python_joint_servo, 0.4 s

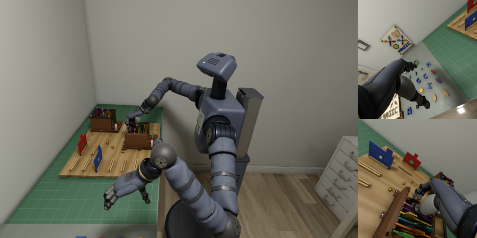R joints 88 53 -92 129 45 -80 83, 498 -164 144, 8 1 -100, 100 -3 8, 15, tips 15 32 124, 23 62 126, 6 62 125, -10 41 66, -21 40 59. L joints 6 62 35 121 70 -103 13, 407 455 246, 0 0 -100, -100 0 0, 96, tips 15 12 123, 21 -106 124, 4 -106 125, -13 -107 122, -28 -104 102. Torso joints 652. Base. Camera 306 902 784, -7 -88 -46, -100 4 7
right.servo_j([1.528, 0.916, -1.605, 2.252, 0.790, -1.399, 1.455])
right.gripper.move(0.015)
right.move_thumb(0.015, 0.032, 0.124)
right.move_index(0.023, 0.062, 0.126)
right.move_middle(0.006, 0.062, 0.125)
right.move_ring(-0.010, 0.041, 0.066)
right.move_little(-0.021, 0.040, 0.059)
left.servo_j([0.108, 1.077, 0.619, 2.117, 1.218, -1.803, 0.231])
left.gripper.move(0.096)
left.move_thumb(0.015, 0.012, 0.123)
left.move_index(0.021, -0.106, 0.124)
left.move_middle(0.004, -0.106, 0.125)
left.move_ring(-0.013, -0.107, 0.122)
left.move_little(-0.028, -0.104, 0.102)
torso.move(0.652)
base.move(0.000, 0.000, 0.000)

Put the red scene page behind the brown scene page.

right.servo_j([1.606, 0.882, -1.531, 2.187, 0.921, -1.439, 1.380])
right.move_thumb(0.015, 0.031, 0.124)
right.move_index(0.023, 0.061, 0.126)
right.move_ring(-0.010, 0.040, 0.066)
right.move_little(-0.021, 0.039, 0.060)
left.servo_j([0.109, 1.078, 0.616, 2.115, 1.218, -1.801, 0.231])
